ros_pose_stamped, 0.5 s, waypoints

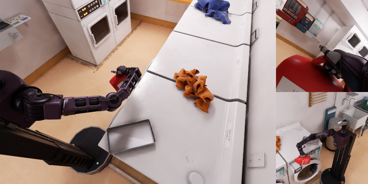R 553 -203 82, 2 44 -90, 25 87 43, 0, tips 54 80 67, 19 30 53, 4 30 46, -10 29 41, -23 31 51. Camera 65 -646 805, 48 27 -84, 47 -88 -2
pose: {position: {x: 0.5528, y: -0.2028, z: 0.0817}, orientation: {x: -0.126, y: -0.966, z: -0.225, w: 0.018}}
gripper: {position: 0.0000}
thumb: {thumb_x: 0.0543, thumb_y: 0.0805, thumb_z: 0.0671}
index: {index_x: 0.0189, index_y: 0.0302, index_z: 0.0531}
middle: {middle_x: 0.0042, middle_y: 0.0300, middle_z: 0.0463}
ring: {ring_x: -0.0095, ring_y: 0.0289, ring_z: 0.0415}
little: {little_x: -0.0231, little_y: 0.0315, little_z: 0.0511}

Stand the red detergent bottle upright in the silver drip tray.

pose: {position: {x: 0.5529, y: -0.2039, z: 0.0848}, orientation: {x: -0.126, y: -0.967, z: -0.222, w: 0.019}}
gripper: {position: 0.0003}
thumb: {thumb_x: 0.0539, thumb_y: 0.0806, thumb_z: 0.0673}
index: {index_x: 0.0182, index_y: 0.0325, index_z: 0.0505}
middle: {middle_x: 0.0048, middle_y: 0.0333, middle_z: 0.0463}
ring: {ring_x: -0.0099, ring_y: 0.0299, ring_z: 0.0404}
little: {little_x: -0.0232, little_y: 0.0320, little_z: 0.0499}
